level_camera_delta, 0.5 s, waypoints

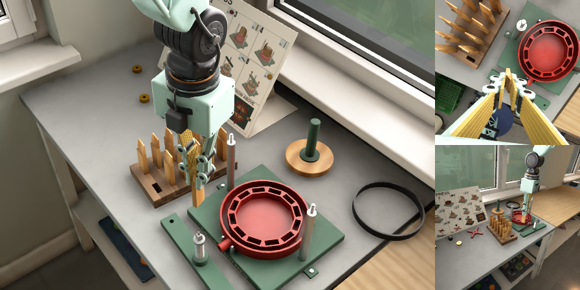R -47 736 652, -1 100 1, 84 1 -55, 10. Base. Camera 906, -1 71 71, 100 1 0

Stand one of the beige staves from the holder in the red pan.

R575496489499588499491 B500500500
